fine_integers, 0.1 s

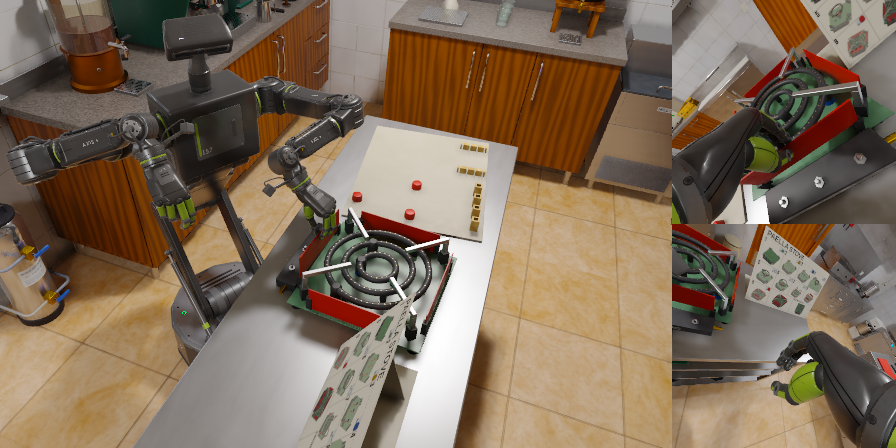R 440 -284 1167, 0 0 -100, 100 0 0, 24, tips 15 28 125, 23 66 125, 6 66 125, -10 40 66, -22 39 59. L 545 43 1018, 9 2 -100, -92 -39 -9, 0, tips 15 -41 124, 23 -54 125, 7 -53 125, -10 -43 56, -22 -42 51. Base. Camera 1362 -596 1948, -58 49 -65, 63 78 3
44049,-28413,116652,22226,22201,14,2359,1526,2752,12463,2343,6615,12496,632,6608,12509,-972,4019,6573,-2155,3931,5935,54536,4259,101773,-25641,16960,-945,0,1503,-4091,12393,2300,-5412,12514,661,-5322,12534,-986,-4294,5557,-2165,-4169,5064,0,0,0

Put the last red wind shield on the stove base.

44023,-28381,116674,22213,22189,-10,2394,1449,2720,12466,2341,6621,12494,635,6613,12506,-972,4020,6584,-2136,3933,5941,54627,4360,101366,-25607,16927,-864,0,1500,-5792,11694,2165,-4601,12199,553,-4404,12074,-1008,-4236,5599,-2126,-4170,5071,-8,11,3
